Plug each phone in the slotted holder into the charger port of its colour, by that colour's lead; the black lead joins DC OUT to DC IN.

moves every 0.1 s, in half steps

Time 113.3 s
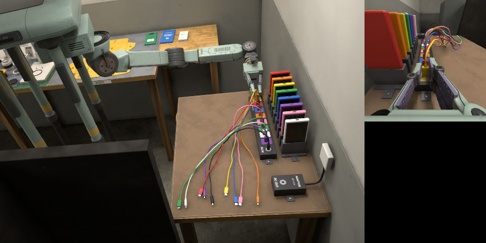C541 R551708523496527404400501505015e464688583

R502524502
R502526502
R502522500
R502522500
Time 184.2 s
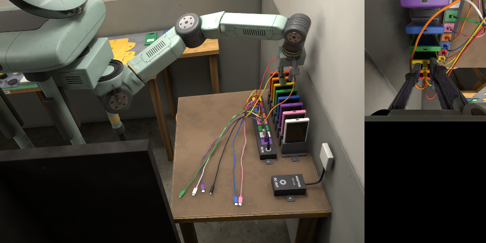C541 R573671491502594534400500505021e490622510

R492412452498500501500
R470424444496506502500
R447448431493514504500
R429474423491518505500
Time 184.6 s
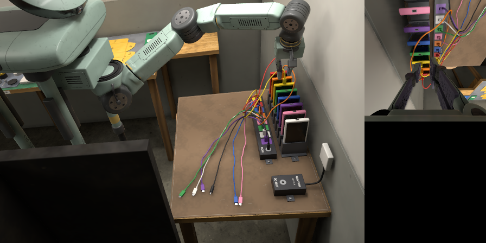C541 R565657478503595530401499512021e488615505

R419492421488520504500
R416502420487520505500
R416504420488520507500
R417504418488522507500
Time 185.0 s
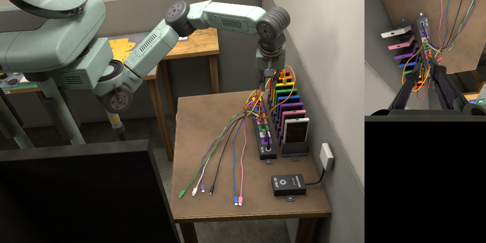C541 R548656461504597522404498526021e483611511

R418504419488522507500e503518514
R415504418488520507500e510526510
R418508424488520507500
R415516426489520506500
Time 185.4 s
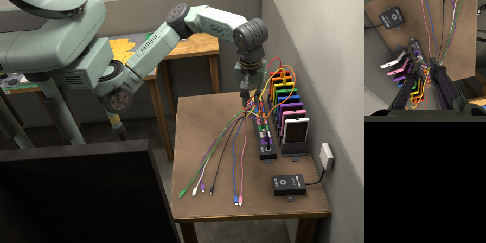C541 R530657445504599514409498541021e484614513

R412526429489518506500
R412538434489516506500
R413548440489514506500
R413560449491512505500
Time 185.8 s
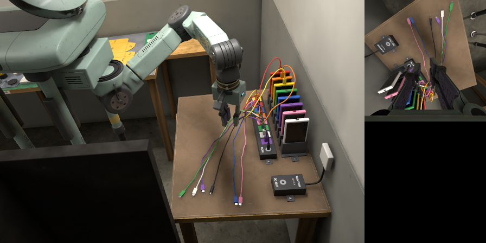C541 R512666431502600507414498551021e485616513

R415568455493510504500
R419576464495508503500e524544498
R423580471495508503500e530562497
R424584473495506503500e527556492
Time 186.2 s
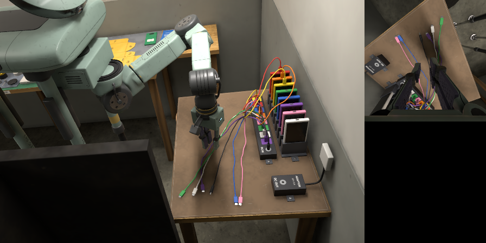C541 R495682424501600503418499557021e490624512

R425582475496506502500
R423582475496506502500
R426580476496506502500
R434570479496504502500
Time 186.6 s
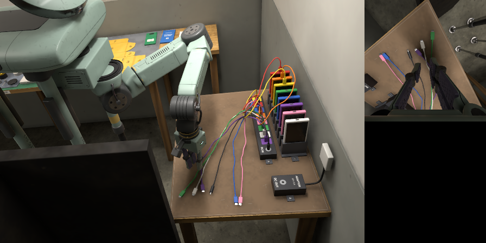C541 R479699419501600502420499560021e494631508

R441562479496504502500
R456546485496504502500
R470532491
R485518497
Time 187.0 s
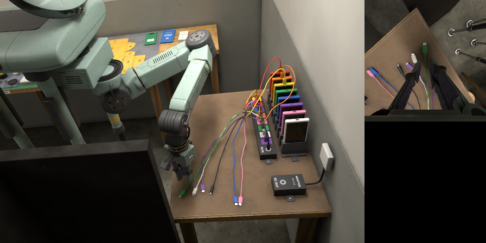C541 R471708416500600500421500562021e497635502

hold
hold
hold
hold
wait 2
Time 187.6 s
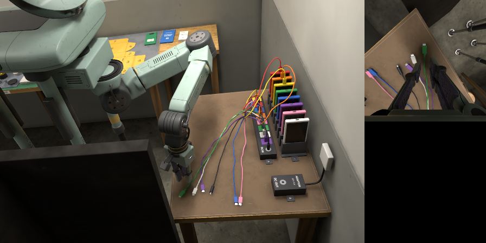C541 R471708416500600500421500562021e498635502

R492516486500498500500
R484532475500496500500
R485542476500496500500
R491542487
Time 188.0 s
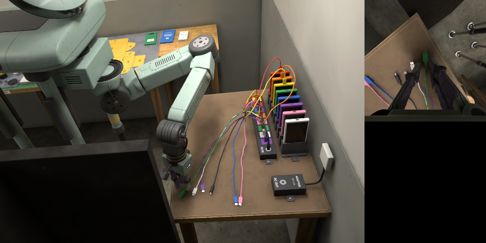C541 R469715412500600500420500560021e500637496

R495534496
R499526498
R500516500
R500510500
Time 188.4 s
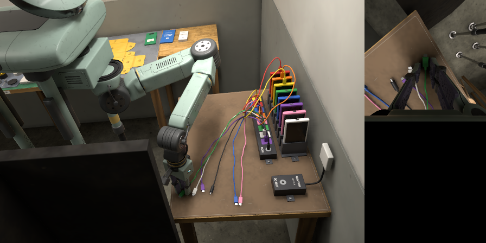C541 R468720412500600500420500560021e501640495

hold
hold
R500500500500500500479
hold
hold
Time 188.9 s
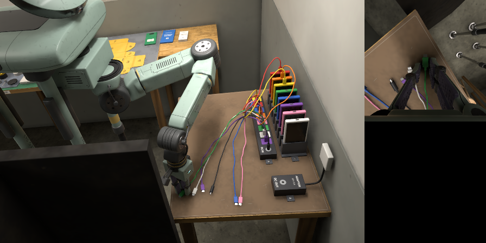C541 R468720412500600500420500560018e501641495

hold
hold
hold
hold
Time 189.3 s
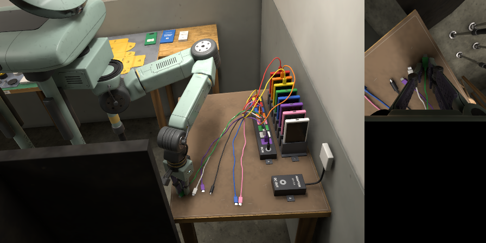C541 R468720412500600500420500560012e501641495

hold
hold
hold
R505476504
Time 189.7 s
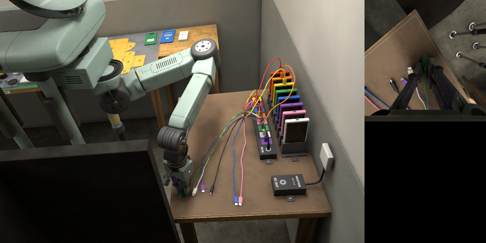C541 R468720412500600500420500560012e501641495

R514450509
R531428515502498499500
R551424518506496499500
R577440517512492498500
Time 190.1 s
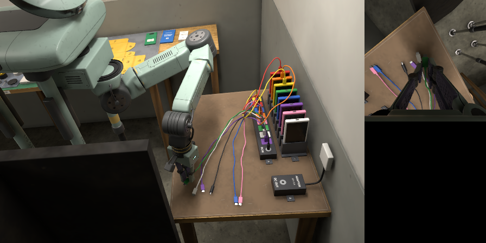C541 R476705415500600502419499558012e498634501

R599466515516488496500
R608486515520486491500
R611494513526482488500
R609500512527480488500
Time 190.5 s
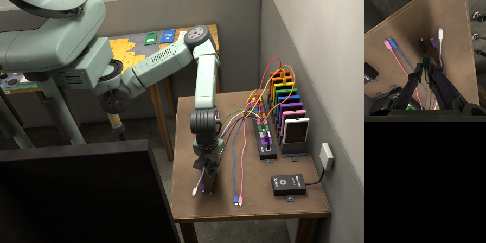C541 R499702418504598518412495548012e497629498

R607502508530478488500
R603504510532478487500
R602504509531478486500
R601506509529480487500
